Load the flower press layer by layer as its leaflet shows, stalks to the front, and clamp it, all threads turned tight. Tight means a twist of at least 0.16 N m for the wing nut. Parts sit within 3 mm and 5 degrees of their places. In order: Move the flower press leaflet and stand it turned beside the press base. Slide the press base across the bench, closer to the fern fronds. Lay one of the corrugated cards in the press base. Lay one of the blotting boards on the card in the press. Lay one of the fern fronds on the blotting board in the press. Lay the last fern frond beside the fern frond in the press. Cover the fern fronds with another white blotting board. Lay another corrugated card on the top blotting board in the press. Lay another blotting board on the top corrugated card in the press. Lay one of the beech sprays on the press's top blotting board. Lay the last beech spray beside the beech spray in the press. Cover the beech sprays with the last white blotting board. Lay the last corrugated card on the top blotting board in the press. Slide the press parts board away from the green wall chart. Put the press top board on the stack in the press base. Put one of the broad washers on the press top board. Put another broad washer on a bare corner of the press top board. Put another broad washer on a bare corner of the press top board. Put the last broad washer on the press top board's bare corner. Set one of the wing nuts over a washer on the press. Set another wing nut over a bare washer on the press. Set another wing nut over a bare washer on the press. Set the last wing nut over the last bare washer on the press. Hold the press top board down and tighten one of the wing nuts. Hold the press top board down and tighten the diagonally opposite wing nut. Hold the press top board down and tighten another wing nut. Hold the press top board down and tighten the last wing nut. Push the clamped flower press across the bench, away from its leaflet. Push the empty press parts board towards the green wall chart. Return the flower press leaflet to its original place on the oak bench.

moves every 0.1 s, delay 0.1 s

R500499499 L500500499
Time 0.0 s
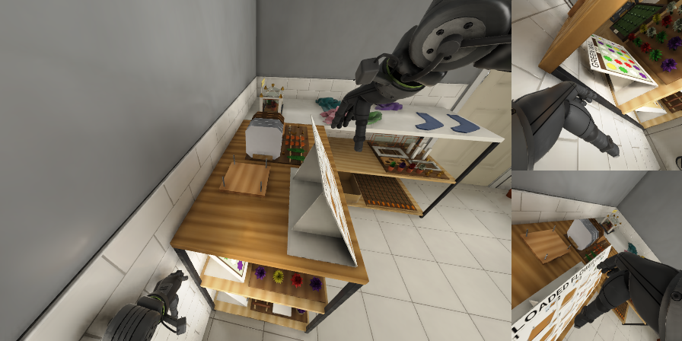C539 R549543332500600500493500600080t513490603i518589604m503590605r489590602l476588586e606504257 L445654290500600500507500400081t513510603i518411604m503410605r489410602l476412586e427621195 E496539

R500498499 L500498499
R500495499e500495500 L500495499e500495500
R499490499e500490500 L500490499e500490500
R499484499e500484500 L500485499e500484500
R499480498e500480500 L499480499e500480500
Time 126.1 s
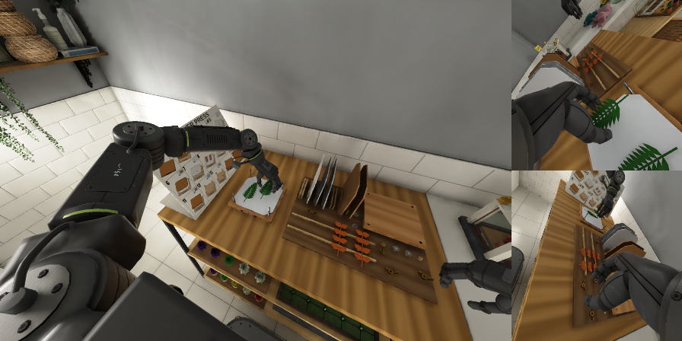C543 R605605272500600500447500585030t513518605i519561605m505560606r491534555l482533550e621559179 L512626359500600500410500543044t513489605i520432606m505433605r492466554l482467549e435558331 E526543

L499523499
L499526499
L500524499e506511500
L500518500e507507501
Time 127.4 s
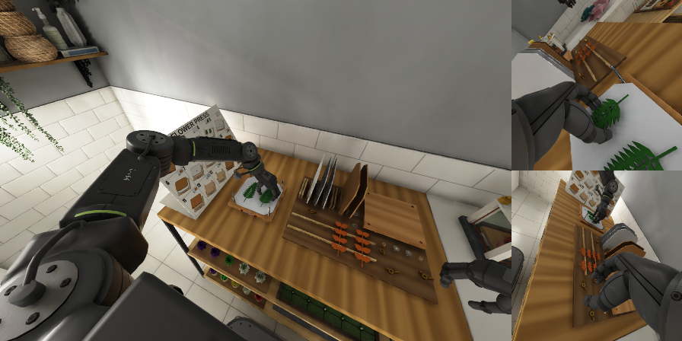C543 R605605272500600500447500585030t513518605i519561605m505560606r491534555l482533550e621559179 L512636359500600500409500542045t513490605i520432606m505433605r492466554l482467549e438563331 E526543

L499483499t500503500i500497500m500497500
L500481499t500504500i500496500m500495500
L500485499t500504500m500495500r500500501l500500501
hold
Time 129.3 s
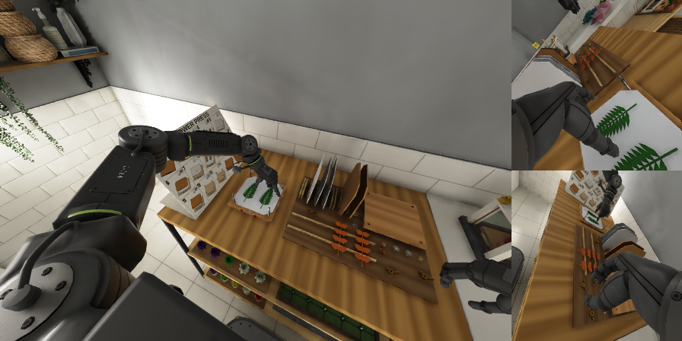C543 R605605272500600500447500585030t513518605i519561605m505560606r491534555l482533550e621559179 L512630359500600500409500542061t512510603i513411604m505463563r492466555l482467550e436561331 E526543

L469507514t501486495i500511497e488505496
L461509518500501500500t500485489i500514490e487505495
L462509516t500490493i500510494e489505496
L470507513t499500500i500501499m500500499r500500499l500500499e494504498
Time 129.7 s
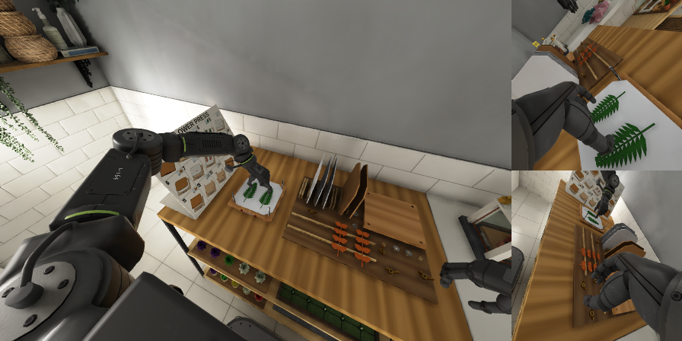C543 R605605272500600500447500585030t513518605i519561605m505560606r491534555l482533550e621559179 L502633364500600500410500543037t513494597i513426599m505463563r492466555l482467550e431562329 E526543

L482504507500500500500t500499497i500501497m500501500r500500501l500501500
Lt500500498i500500499r500499500l500501500
Li500500499m500500499r500500499l501500500
Lt500499497i500502495m500499500r499500500
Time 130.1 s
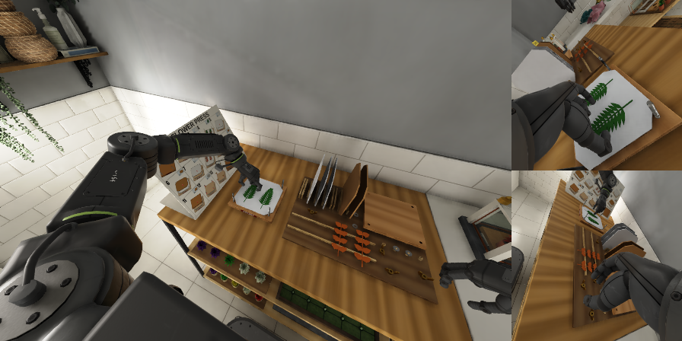C543 R605605272500600500447500585030t513518605i519561605m505560606r491534555l482533550e621559179 L496635367500600500410500543034t513493594i513427597m506464562r492466555l482468550e430563328 E526543

Lt500501500i500500499r500501500l500499500
Lt500501501m499500500r500500499
Lt500499499i500501500r501500500
Li500502498m500500499
L500500499r500499500l500500499
Lr500500499
Lm500500501r499500500l500501500
L500499499i500500498r500500501l500500501
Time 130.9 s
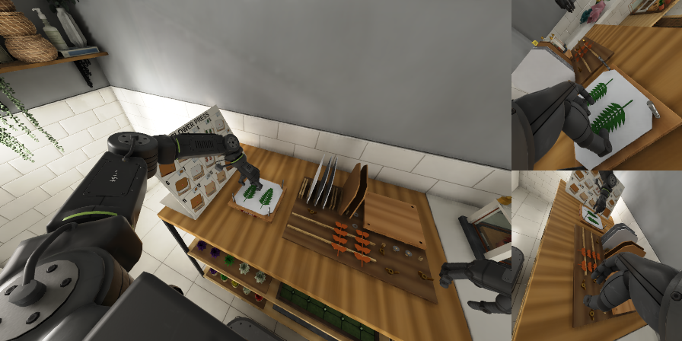C543 R605605272500600500447500585030t513518605i519561605m505560606r491534555l482533550e621559179 L496635367500600500410500543032t513491592i513430592m505463562r492466555l482467550e430563328 E526543

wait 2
L499505499
L499511499500501500500
L499514499
L499514499
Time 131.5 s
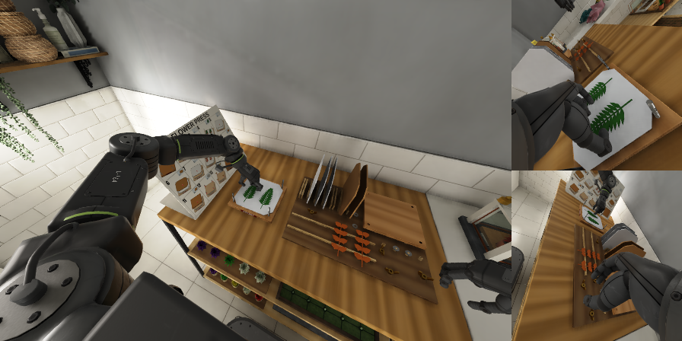C543 R605605272500600500447500585030t513518605i519561605m505560606r491534555l482533550e621559179 L496637367500600500410500543032t513491592i513430591m505463562r492466555l482467550e431565329 E526543

L500511499
L499508499
L499504499
hold
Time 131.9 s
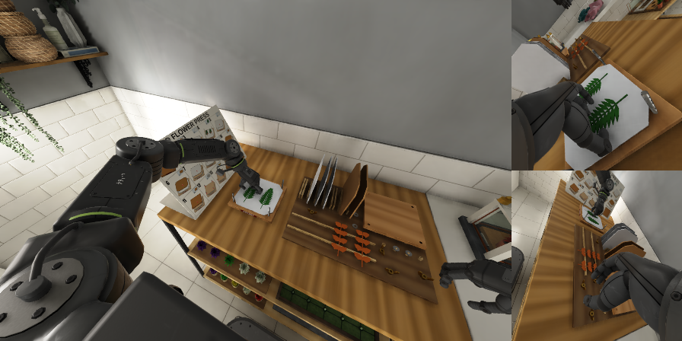C543 R605605272500600500447500585030t513518605i519561605m505560606r491534555l482533550e621559179 L496641367500600500410500544032t513491592i513430591m505463562r492466555l482467550e432567329 E526543

hold
hold
Lt500496499i500506500
hold
hold
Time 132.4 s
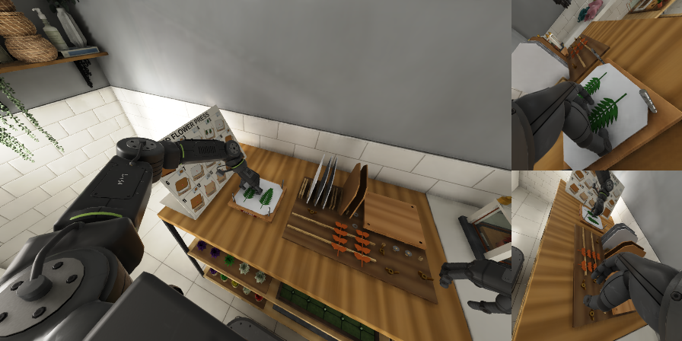C543 R605605272500600500447500585030t513518605i519561605m505560606r491534555l482533550e621559179 L496641366500600500410500544027t513488591i513434592m505463562r492466555l482467550e432567329 E526543

Lt501495500i501505500
Lt501496500i501505500
Lt500498499i500503499
Lt500495499i501505498m500500498r500500498l501500498
L500500500t500494498i501506497m500500497
Li501507498r500500497
Lt500494499m500500497l500500498
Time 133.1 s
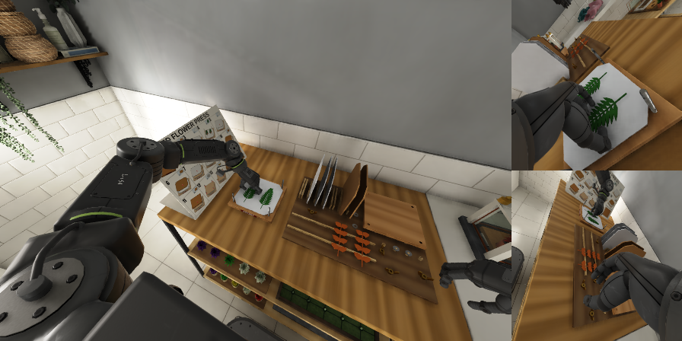C543 R605605272500600500447500585030t513518605i519561605m505560606r491534555l482533550e621559179 L496641367500600500410500544026t513487591i513435592m505463560r492466553l482467548e432567329 E526543

Lr500500498
hold
Lm500500497r500500498l500500498
hold
L499499499
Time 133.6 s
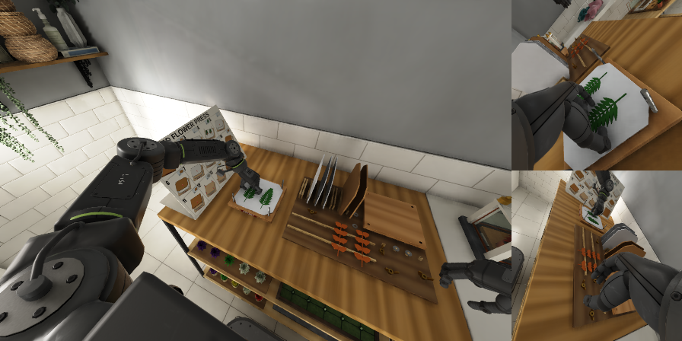C543 R605605272500600500447500585030t513518605i519561605m505560606r491534555l482533550e621559179 L496641367500600500410500544026t513487591i513435592m505463556r492466551l482467546e432567329 E526543

L499498499m500500498r500500498l500499498
L499495499
L499492499
L499491500m500499498r499499498l500499499
